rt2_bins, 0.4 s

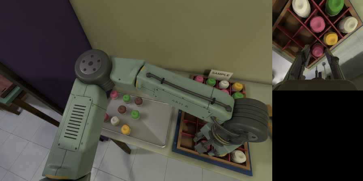R 537 -310 58, 0 0 -100, -71 -71 0, 48. Base. Camera 381 -157 584, 50 27 -82, 31 -94 -12

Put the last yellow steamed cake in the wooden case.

0 125 167 157 128 128 115 140 128 128 128
